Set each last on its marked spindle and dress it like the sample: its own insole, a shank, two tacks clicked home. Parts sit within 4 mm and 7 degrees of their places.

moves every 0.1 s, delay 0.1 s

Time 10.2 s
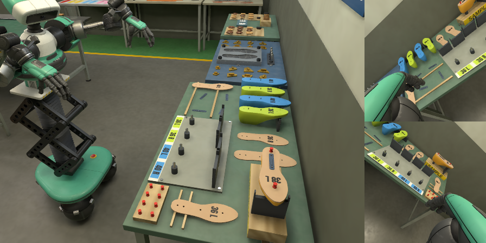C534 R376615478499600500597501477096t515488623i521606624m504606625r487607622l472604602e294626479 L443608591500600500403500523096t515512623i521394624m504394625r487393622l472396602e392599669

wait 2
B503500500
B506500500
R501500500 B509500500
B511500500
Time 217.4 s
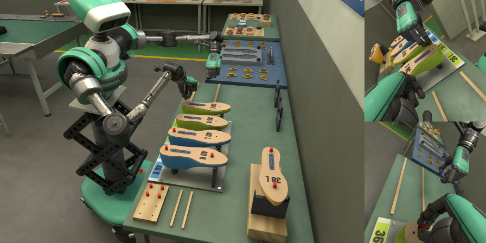C534 R500656539504600505554493584003t514538624i524556625m506556625r490543556l478542551e435644459 L532655582500600500524500597013t517473607i517434608m506457574r490460566l478461559e476622655

R500503500
R500507499
R500509499
R500510499
R500510500
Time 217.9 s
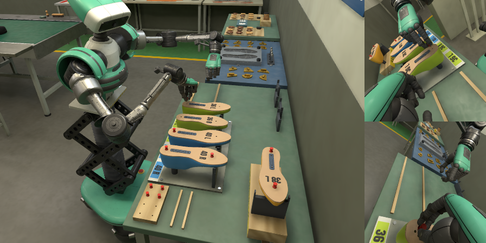C534 R500659539504600506554493584003t514538624i524556625m506556625r490543556l478542551e434645459 L532655582500600500524500597013t517473607i517434608m506457574r490460566l478461559e476622655

R500509500
R500505500
R499502500
hold
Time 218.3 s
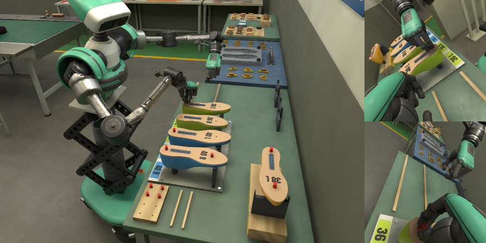C534 R500662539504600506554493584003t514538624i524556625m506556625r490543556l478542551e432646459 L532655582500600500524500597013t517473607i517434608m506457574r490460566l478461559e476622655

hold
Rt500507498i499496498m500496498
Rt500502499i500499499m500499499
Rt500499500i500501500m500501500
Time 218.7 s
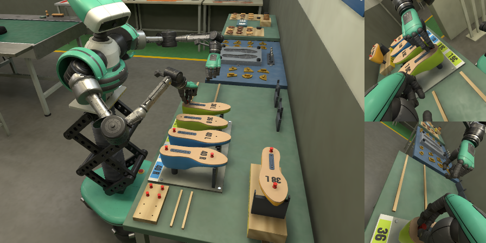C534 R500662539504600506554493584003t514538624i524556625m506556625r490543556l478542551e432646459 L532655582500600500524500597013t517473607i517434608m506457574r490460566l478461559e476622655

Rt500499500i500501500
Rt500499500i500502500m500502500
Rt500498500i500503500m500503500
Rt500498500
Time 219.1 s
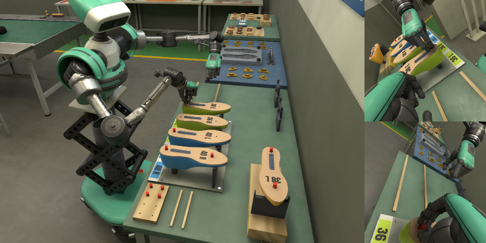C534 R500662539504600506554493584007t514536624i524558625m506558625r490543556l478542551e432646459 L532655582500600500524500597013t517473607i517434608m506457574r490460566l478461559e476622655

Ri500502500
R500499500t501499500r500499504l500500503
R500496500t501499500l501498505
R500492500r500498507l501498506
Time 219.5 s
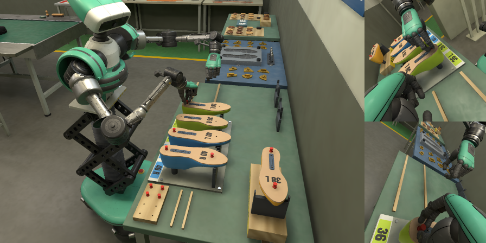C534 R500662539504600506554493584011t514534624i524560625m506560625r490542558l478542553e432646459 L532655582500600500524500597013t517473607i517434608m506457574r490460566l478461559e476622655

R501491500497500502500
R502492500494500504500t500499500r500499505
R501495500r500500502l500500502
Rr500500502
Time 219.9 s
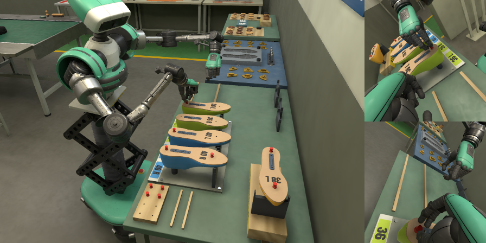C534 R500659538501600500555499584012t515533624i524560625m506560625r490540565l479540558e436643461 L532655582500600500524500597013t517473607i517434608m506457574r490460566l478461559e476622655

hold
Rt500502500i500498500m500498500l500499501
Rt500504500i500496500m500496500
Rm500496500
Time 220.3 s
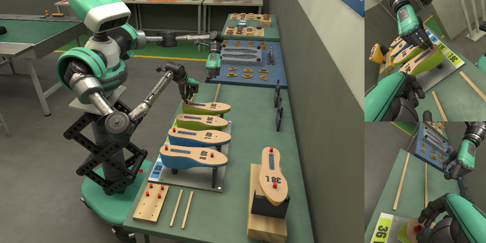C534 R500659538500600500555500584012t515533624i524560625m506560625r490540566l479540559e436643461 L532655582500600500524500597013t517473607i517434608m506457574r490460566l478461559e476622655

Rt500504500i500496500m500496500
Rt500504500i500496500m500496500
Rt500504500i500496500m500495500
Rt500504500i500495500m500496500
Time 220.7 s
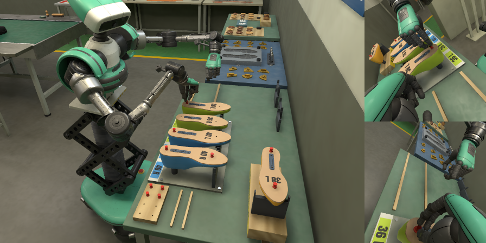C534 R500659538500600500555500584002t515538624i524555625m506555625r490540566l478539560e436643461 L532655582500600500524500597013t517473607i517434608m506457574r490460566l478461559e476622655

Rt500504500m500497500
R500500500t500503499i499498499m500498499
R500505500t501508497i498496498m500496498r500500498l501500498
R500511500t501507498i499497499r500500497
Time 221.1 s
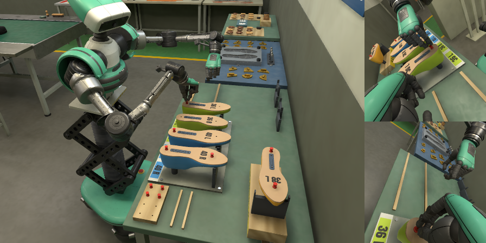C534 R500659538501600500555499584000t515541624i524551625m506551625r490540566l478539560e436643461 L532655582500600500524500597013t517473607i517434608m506457574r490460566l478461559e476622655

R499515499t501504499i500498500m500497499r500500497l501500497
R499520498499500501500r500500497l500500497
R499524497t501508498i500499500m499497499
R500529497t502513496i499498499m499495498r500500497l500500498
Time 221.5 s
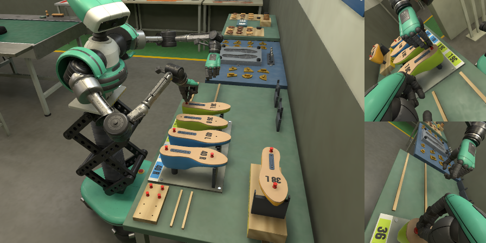C534 R500660539502600502554497584000t514540625i523547624m506549625r490540562l479539556e435644460 L531655583500600500524500597013t517473607i517434608m506457574r490460566l478461559e476622655

R503501499500500500500r500500497l501501498
R503502499l501501498
R504503500r500501497l500501498
Rl500501498
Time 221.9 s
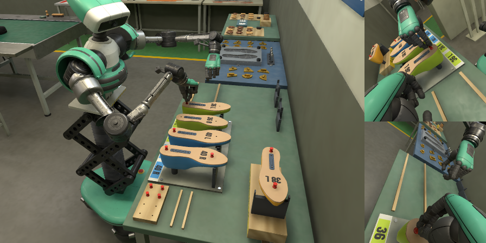C534 R501660539502600502554497584000t515543624i523550625m506549625r491540559l479540554e435645460 L532656582500600500524500597013t517473607i517434608m506457574r490460566l478461559e476623655

hold
R500502500r499501499l500501499
R500499500t501509496m500496497
R500489500t501503498i500501500m500501499r500500502l500500501
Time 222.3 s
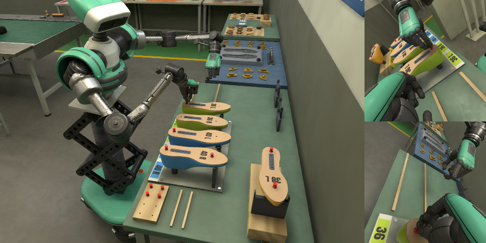C534 R500660539503600502555497584000t515543624i523550625m506549625r490541557l479541552e435645460 L531655583500600500524500597013t517473607i517434608m506457574r490460566l478461559e476622655

R499478498t500494500i501508501m500508500r500499506l500499503
R497469492501499500500t500489501i502513501m500512501l501498506
R493469482500498500500t500489501i501510500l500499504
R490478470500497500500i499505499r500500502l500500503
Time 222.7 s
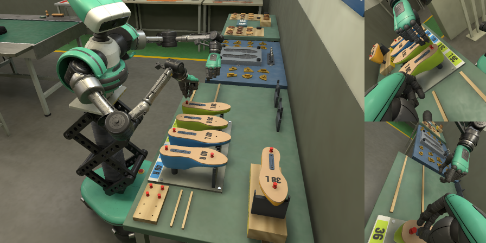C534 R500651537502600502554497584008t515536624i525559626m506559625r490540563l479540556e437640459 L532655583500600500524500597013t517473607i517434608m506457574r490460566l478461559e476622655

R487490460501497500500i499501500m500502500r500500502l500500502
R483499451501496500500r500500502
R481504447500496500500r500500502
R481506446500495501500l500500501
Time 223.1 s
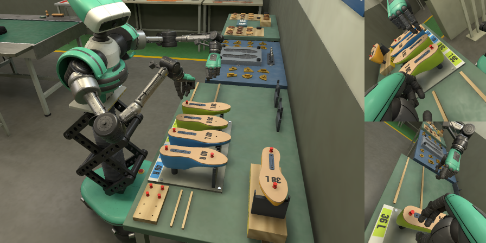C534 R494647519503600503550496587016t515531624i524562626m506562626r490540565l479539559e423639448 L532655582500600500524500597013t517473607i517434608m506457574r490460566l478461559e476622655

R482506446500495501500
R482506445500495500500e457486480
R482506445500496500500e456482482
R481506445501496500500
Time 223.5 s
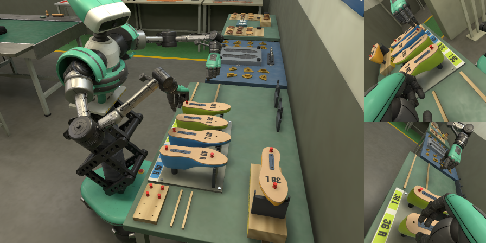C534 R488649499503600504544495590016t515531624i524562626m506562626r490540566l478539559e410635442 L532655583500600500524500597013t517473607i517434608m506457574r490460566l478461559e476622655

R481506445501495501500
R482507446500495501500
R482507446500495501500
R482506446500496500500
